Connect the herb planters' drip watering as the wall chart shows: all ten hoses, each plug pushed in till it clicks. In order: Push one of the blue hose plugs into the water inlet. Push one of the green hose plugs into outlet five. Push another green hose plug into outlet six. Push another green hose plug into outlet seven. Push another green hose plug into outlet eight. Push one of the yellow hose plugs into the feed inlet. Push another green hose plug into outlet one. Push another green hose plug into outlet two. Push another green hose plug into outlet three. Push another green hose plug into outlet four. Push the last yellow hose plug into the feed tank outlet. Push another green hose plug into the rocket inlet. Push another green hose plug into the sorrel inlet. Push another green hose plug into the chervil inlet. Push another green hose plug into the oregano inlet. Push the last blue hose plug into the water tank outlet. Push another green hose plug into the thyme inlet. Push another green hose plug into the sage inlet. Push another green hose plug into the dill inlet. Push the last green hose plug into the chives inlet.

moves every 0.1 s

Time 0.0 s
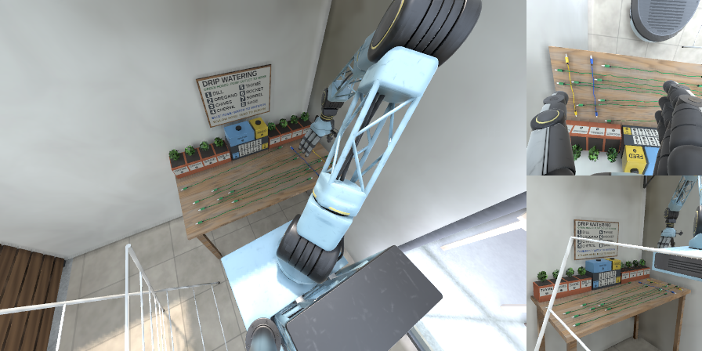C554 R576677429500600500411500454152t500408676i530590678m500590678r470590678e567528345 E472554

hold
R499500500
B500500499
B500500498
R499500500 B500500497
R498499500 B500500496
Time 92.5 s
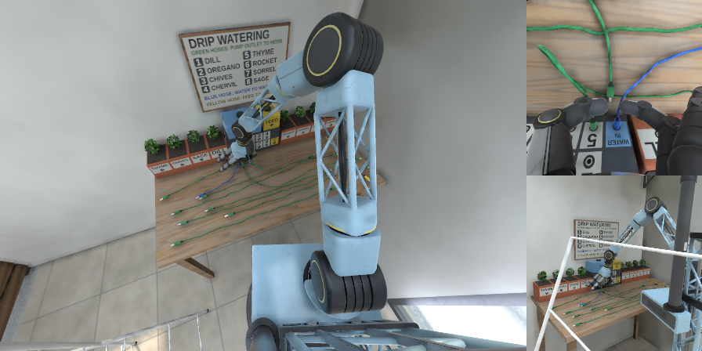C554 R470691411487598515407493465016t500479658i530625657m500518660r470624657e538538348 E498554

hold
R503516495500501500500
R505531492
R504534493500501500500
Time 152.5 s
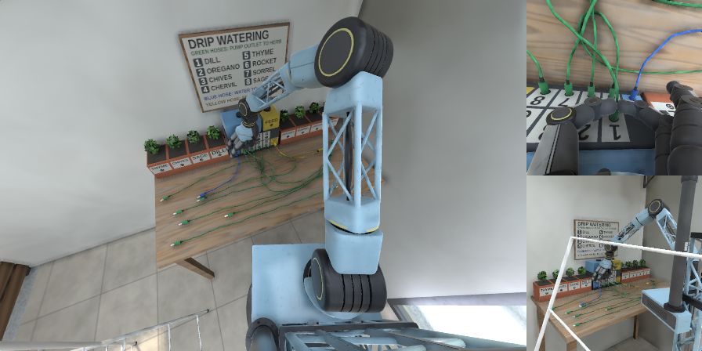C554 R475680428485598510411490455000t500492659i530595676m500514660r470595677e545541351 E498554

R494498510
hold
hold
R496498506t500509493i500501499r500501499
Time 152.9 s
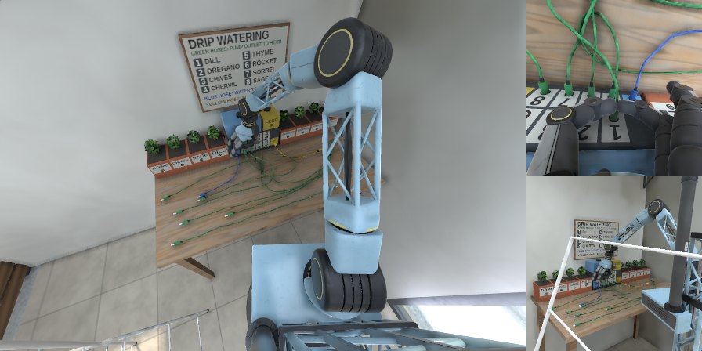C554 R475680428485598509411491455000t500492659i530595676m500514660r470595677e544541352 E498554

R498499503t500502496i500511494m500492495r500511494
R500499499t500492499i500517491m500500499r500519489
R501500496t500487500i500523486m500505500r500522487
R503499494t500487500i500519487m500506501r500518487
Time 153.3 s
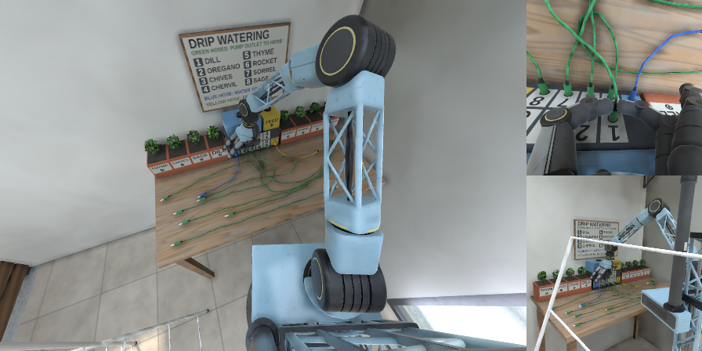C554 R475680427484598511411490455008t500484658i530615665m500515659r470616665e545540350 E498554

R504499492t500492500i500514489r500513490
R505495482500499500500i500507494r500505495
R506493468500497500500r500505496
R501490451500491500500r500505496
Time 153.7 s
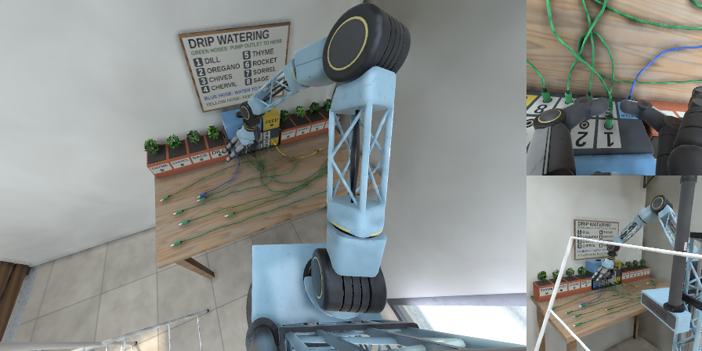C554 R477678417484598511413491452017t500479658i530624657m500519660r470621661e547535345 E498554

R493491440500484500500
R483494436500479500500t500501500r500503497
R476496436500476500500
R470499439500475500500
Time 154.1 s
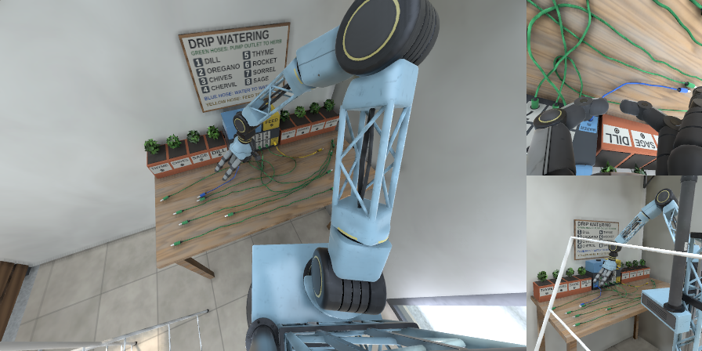C554 R470675391481598506431491428016t500479658i530625657m500519660r470624657e548527336 E498554

R466501441500473500500
R462503443500472500500
R459505444500471500500
R457507446500471500500
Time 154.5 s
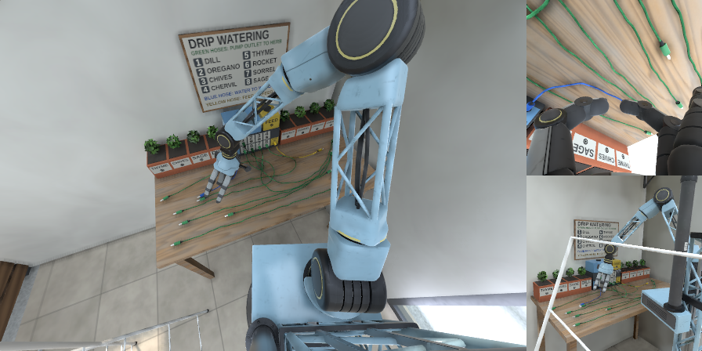C554 R454677368480598500464493407016t500479658i530625657m500519660r470625657e544526334 E498554

R456508448500471500500
R455509450500472500500
R454510452500473501500
R452512453499474501500
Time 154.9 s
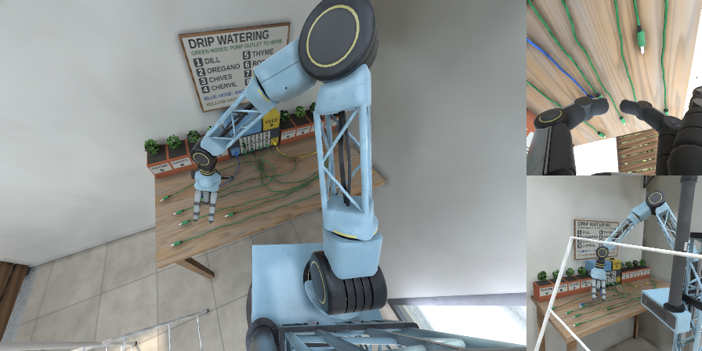C554 R435681348482598493503493400016t500480658i530625657m500519660r470625657e532532340 E498554

R451514455499475501500
R449517458500477501500
R450519462500480501500
R458519471500486501500
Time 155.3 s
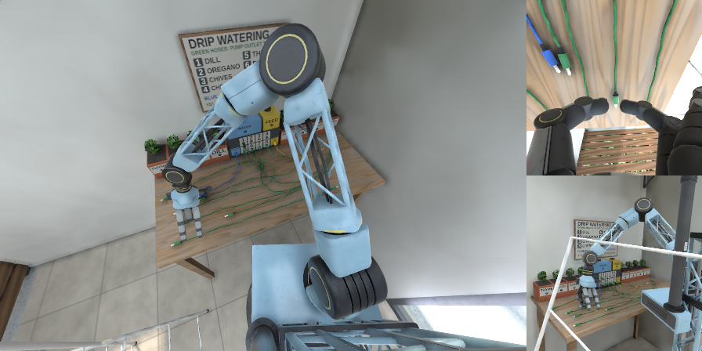C554 R415688331485598487534493406016t500480658i530625657m500519660r470625657e515543347 E498554

R470516482500492501500
R484509491
R495503497500499501500
hold
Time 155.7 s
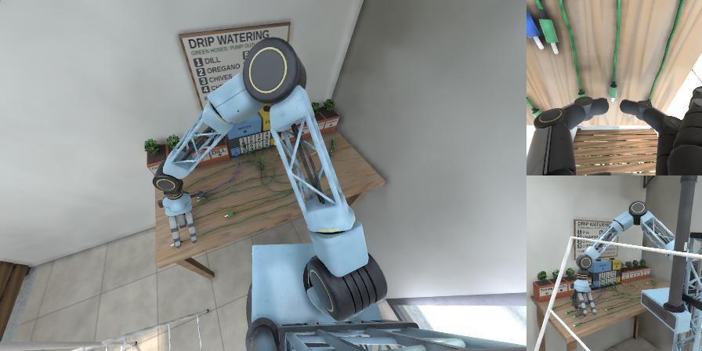C554 R409692328485598486539493408016t500480658i530625657m500519660r470625657e506548348 E498554

hold
R506515500
R510530501
R509533501
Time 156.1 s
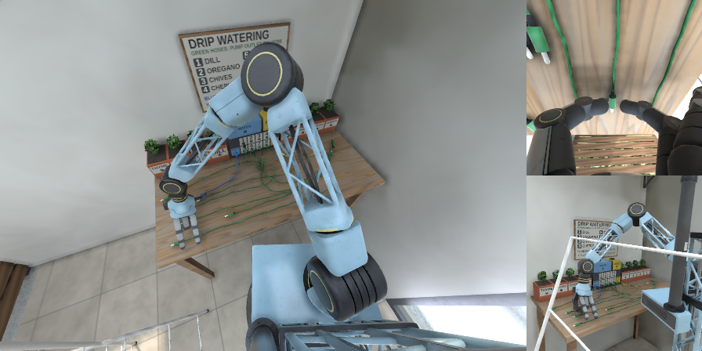C554 R411699328485598486539493408016t500480658i530625657m500519660r470625657e505550349 E498554

R504524501
R502513500
hold
Rm500498500
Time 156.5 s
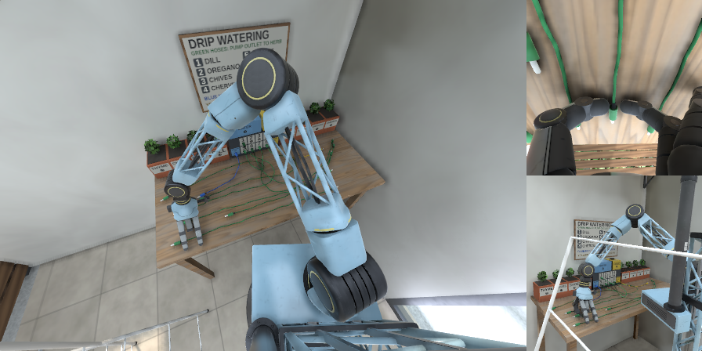C554 R411704328485598487539493408015t500480656i530625657m500519660r470625657e502553350 E498554

Rt500503501m500495500
hold
Rm500495500
Rt500503501m500495500
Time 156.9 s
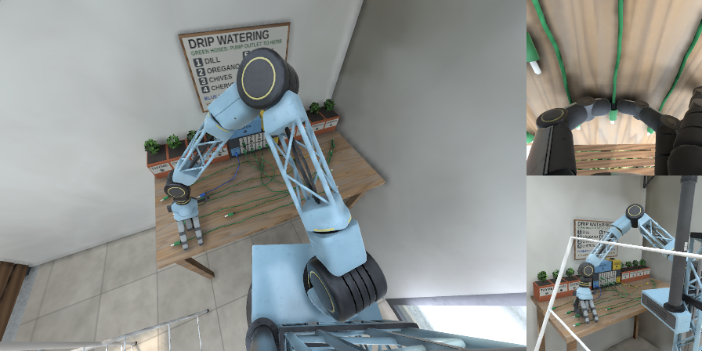C554 R411704328485598487539494408007t500483656i530625657m500513660r470625657e502553350 E498554

Rm500495500
Rt500503501m500495500
Rt500499500i500499501m500498498r500499501
Rt500503498i500496503m500492495r500494505
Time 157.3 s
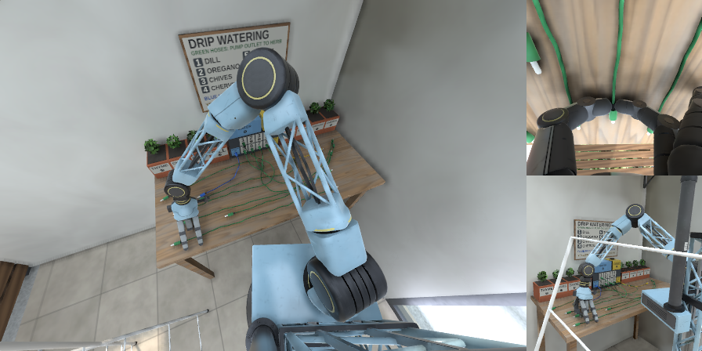C554 R412703328485598487539494408004t500483657i530624657m500511660r470624657e502553350 E498554

Rt500506496i500493506m500488492r500493506
Rt500507497i500493506m500487493r500492506
Rt500508497i500492506m500488493r500492506
Ri500492506m500488494r500492506
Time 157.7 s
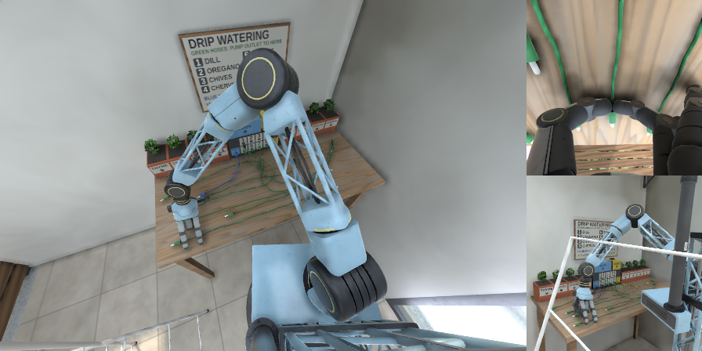C554 R412704328485598486539493408000t500484656i530618663m500508657r470615665e502553350 E498554

Rt500508497i500492506r500492505
Rt500508497i500492506r500492505
R500500500t500509497r500492505
R501488500i500492506m500488493r500492505
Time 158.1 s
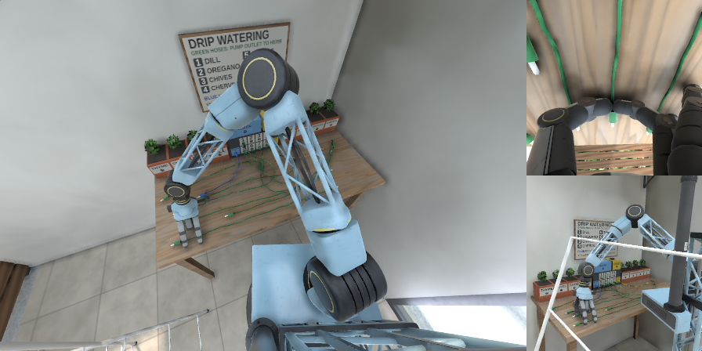C554 R412703328486598486539492408000t500485657i530615666m500508658r470605671e503553351 E498554

R503472502500503500500t500509496i500492505m500487493r500492505
R509453507499509500500t500508496i500494504m500489494r500493504
R516443513498515499500t500507497m500490495
R526444521497518498500t500508496i500495503m500488494
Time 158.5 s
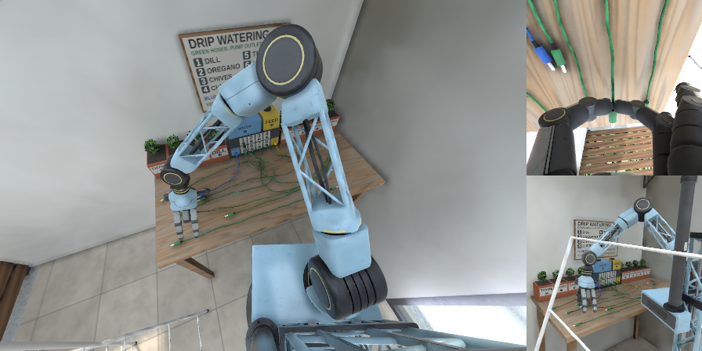C554 R416684331484598487524491403000t500485657i530607671m500508659r470598676e513543346 E498554

R534451527496520498500i500496502m500487493
R541463535496522498500t500509495m500486492
R546472539495523498500i500497501
R548482543495524498500i500496502m500486492
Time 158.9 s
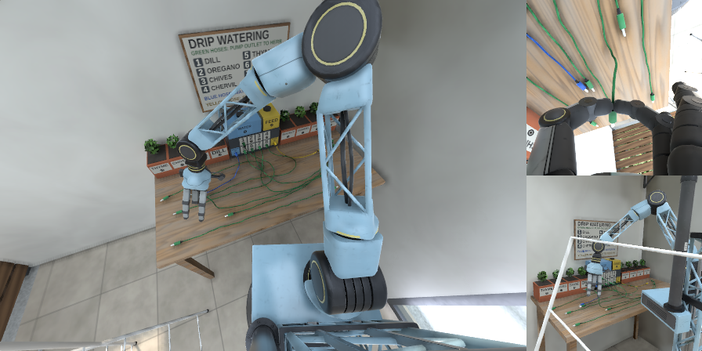C554 R433669346482597487493485401000t500486657i530602673m500508659r470597676e533531339 E498554

R549488546494525499500
R549495547494526499500i500495502
R549499547495526500500
R547503548495526500500
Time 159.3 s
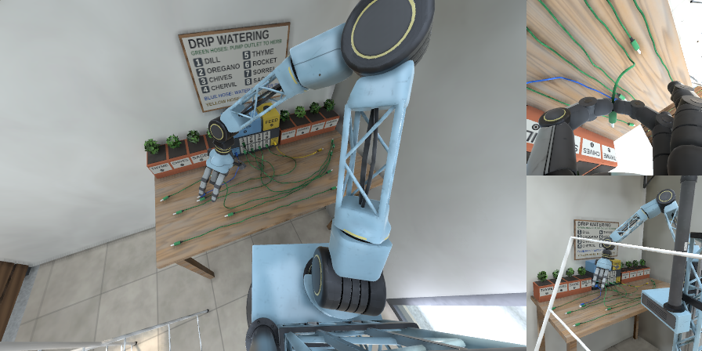C554 R453667365477596487458478412000t500486657i530596676m500508659r470597676e550528337 E498554

R545506549495525500500i500498501
R544509551496525501500
R542511551496524502500e522507506
R540513552496523502500e520510510
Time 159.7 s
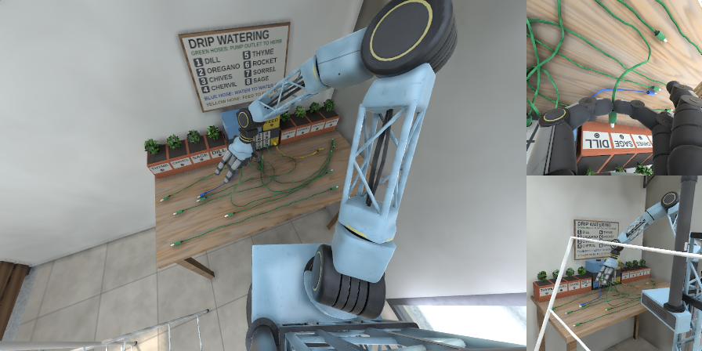C554 R471671385471595489431471433000t500486657i530595676m500508659r470597676e561530339 E498554

R537515554497522502500e518514514
R534516556498521502500e517518517
R530517556498519502500
R523518556498516502500
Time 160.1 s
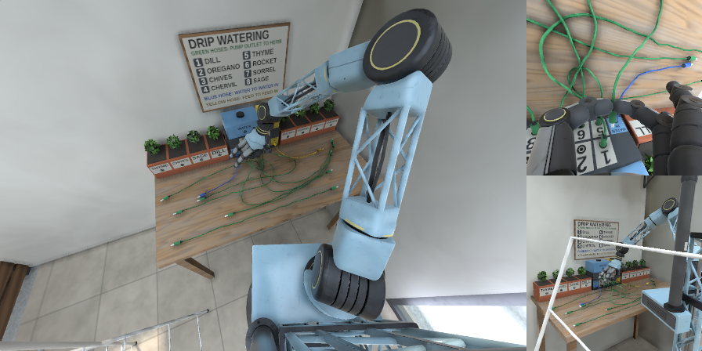C554 R484678408466594494416467457000t500486657i530595676m500508659r470597676e569538346 E498554

R516517553499513501500
R508512540
R502506526501502500500
R499502512
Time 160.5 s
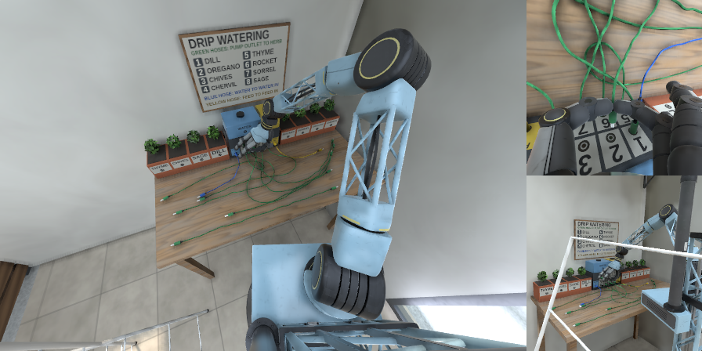C554 R487683423464593496413465465000t500486657i530595676m500508659r470597676e570547354 E498554

Rt500507497i500499500m500490495r500499500
Rt500504498m500494497
Rm500493497r500499500
R500500500r500498500
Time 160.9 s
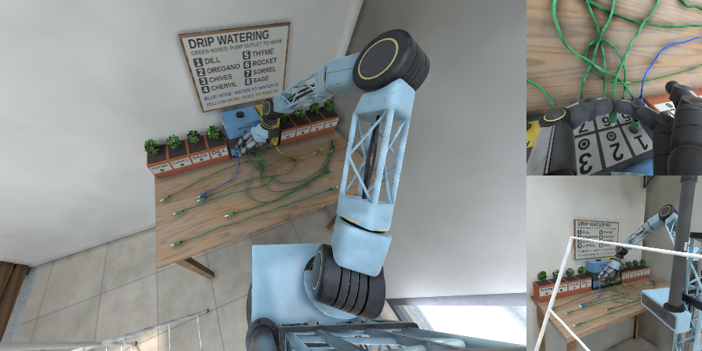C554 R487683423465593497413466465000t500485658i530593677m500508660r470596676e570547354 E498554

R499499501500501500500i500501500
R499498503
R499497504
R499497505
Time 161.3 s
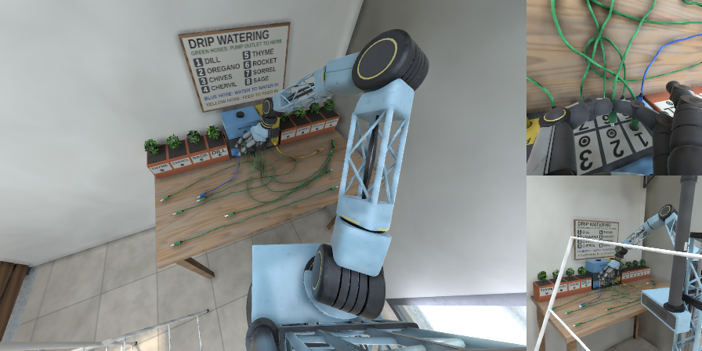C554 R487682425465593497413466465000t500485658i530595676m500508660r470594676e569547354 E498554

R499496505
R498497505499501500500
R498498505
R498500505
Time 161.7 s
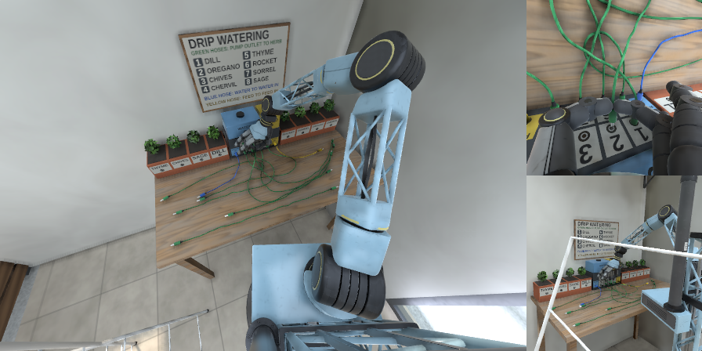C554 R486681427465593496412465466000t500485658i530595677m500508660r470594676e569548355 E498554

R499500505
R499499505501500500500
R498498505502498500500
R497496506503496501500t500506497m500491495r500501500
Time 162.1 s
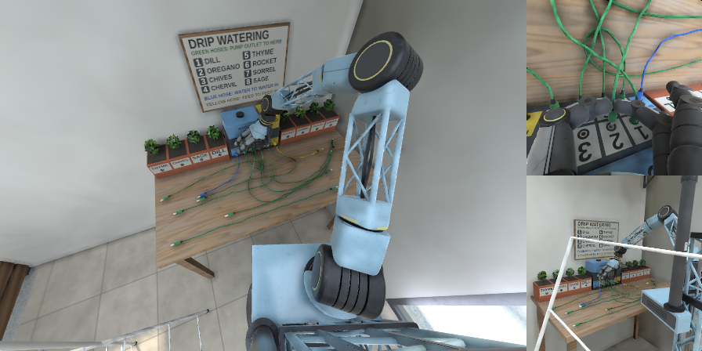C554 R486681428465594497413466464000t500485658i530595677m500508660r470594676e568548356 E498554

R496496508504496502500t500507496m500490494
R496496510504496502500t500508495m500488493
R495497511504497501500t500509495m500487493
R494497514503497501500t500510494m500486491
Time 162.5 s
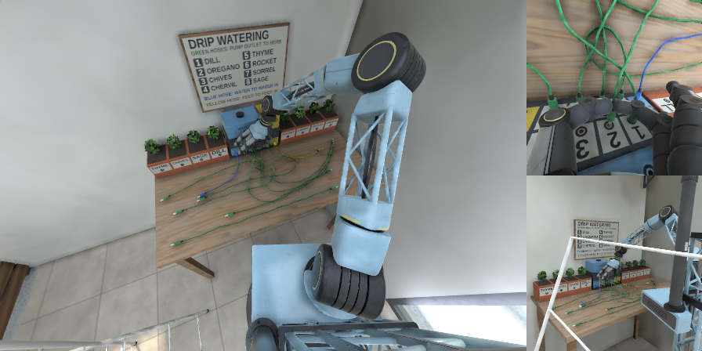C554 R485681428463593499415466459000t500485658i530595677m500508660r470595676e570549356 E498554

R494497516m500485491
R500501501500500500500
R499501501
hold
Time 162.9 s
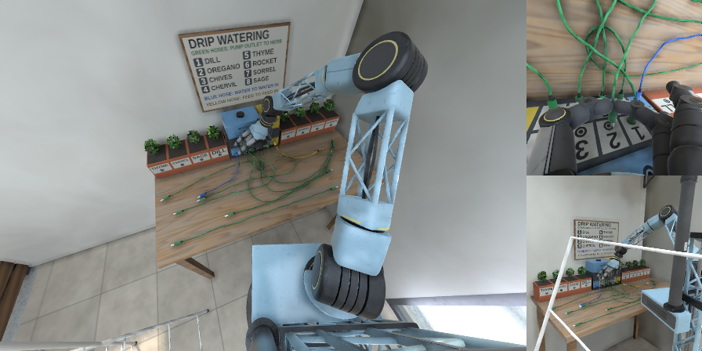C554 R485681427463593499415466459000t500485658i530595677m500508659r470595676e570548355 E498554

Rm500486492
Rt500510494
hold
hold
R501500498
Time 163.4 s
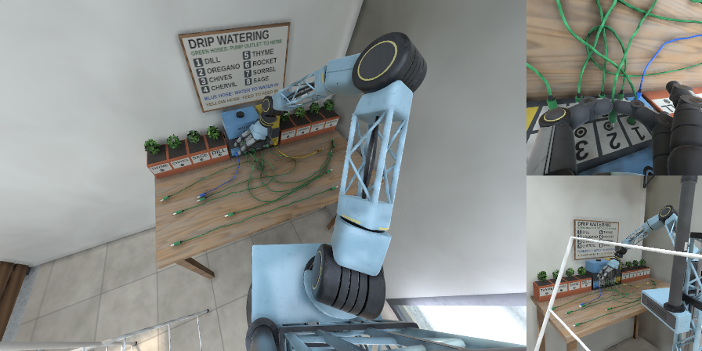C554 R485681428463593499416466459000t500485658i530595677m500508659r470595676e570549356 E498554

R502500494
R504500490t500509495m500487493r500499500
R505499489t500506497m500492496
R505501493498503499500t500504498i500502499m500495498r500502499
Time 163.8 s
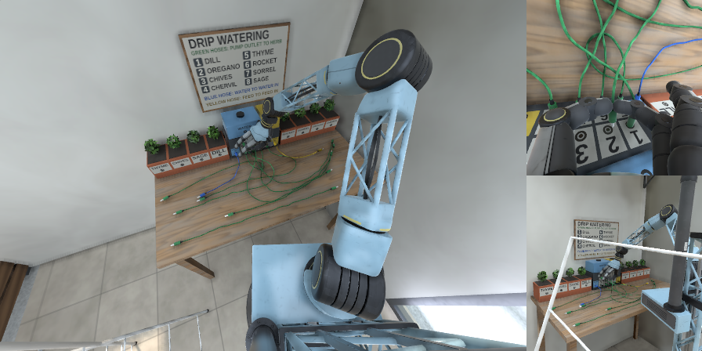C554 R487681424463593499416466459000t500485658i530595677m500508660r470594676e571547354 E498554

R503503499496506498500i500506497r500507497
R501503502496505499500i500508496r500509496
Ri500508496r500508496
Ri500506496r500506497
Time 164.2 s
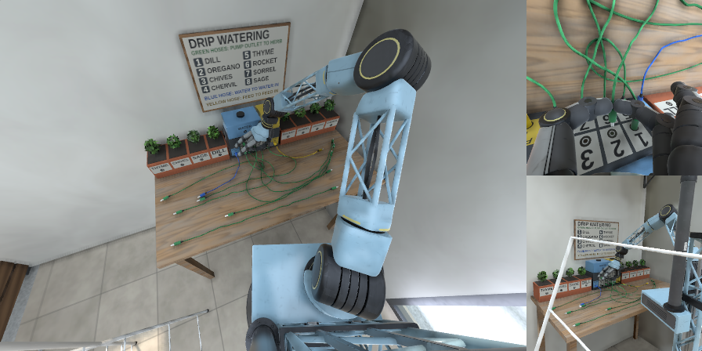C554 R488682424464593497413465465000t500485658i530602673m500508660r470602673e570547354 E498554

hold
R499500500i500503498
R499499502
R499498504501501500500
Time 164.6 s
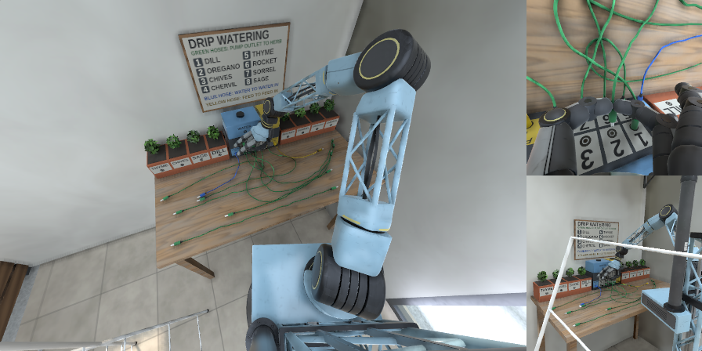C554 R487682424464593497413465465000t500485658i530606670m500508660r470606671e570547354 E498554

R499498505501502500500
R498498505501502500500
R498499505501502501500
R498499505
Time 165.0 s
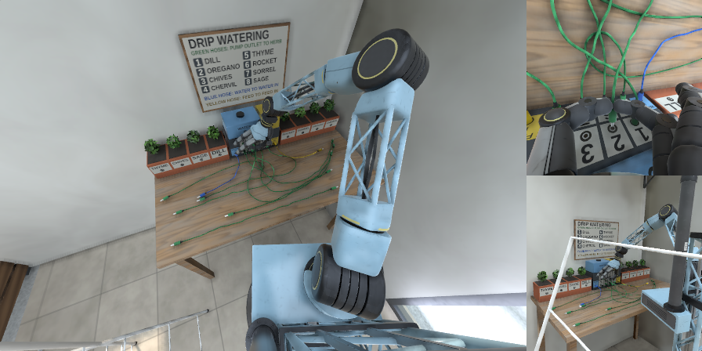C554 R487681427464593499412466467000t500485658i530606670m500508660r470606671e569547354 E498554

R499499505
R498499505
R497499505501498500500
R498498504502496500500
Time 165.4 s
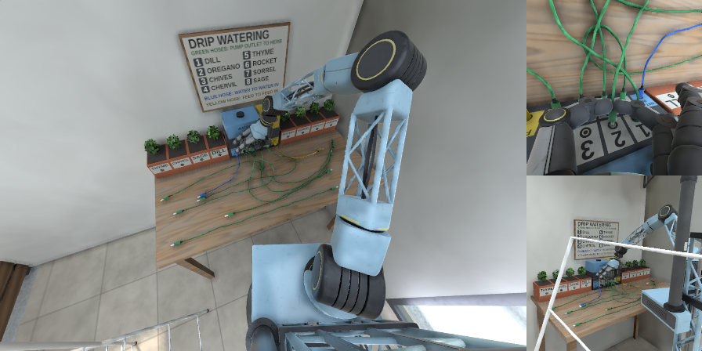C554 R486681429463593499412465466000t500485659i530606670m500508660r470606671e569548355 E498554

R497497505502495501500
R497497506502495501500i500501500r500502499
R497497508502495501500i500502499r500503498
R497497507502496501500i500503498r500504497
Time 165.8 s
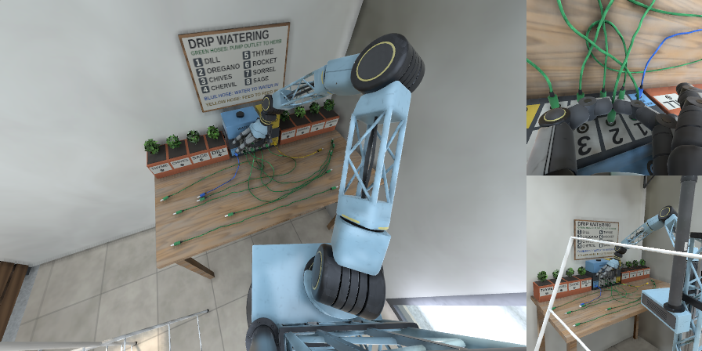C554 R485680430463593499415465460000t500485659i530608670m500508660r470607670e570549356 E498554

R496497509i500503498r500504497
R495498509501499500500m500493496
R495497510t500506497i500501500r500501500
R496499509t500507496i500499501m500492496r500499501
